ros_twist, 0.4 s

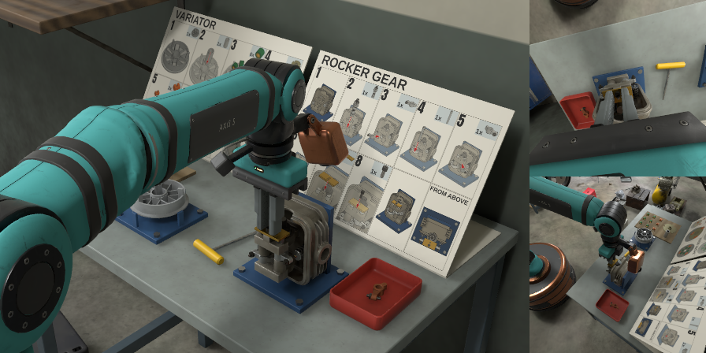R 732 175 135, 0 0 -100, 2 100 0, 15. Camera -2 -428 756, 67 56 -49, 64 -77 0

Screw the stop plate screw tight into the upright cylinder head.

twist: {linear: {x: -0.001, y: -0.001, z: -0.001}, angular: {x: 0.01, y: -0.02, z: 2.11}}
gripper: {position: 0.015}
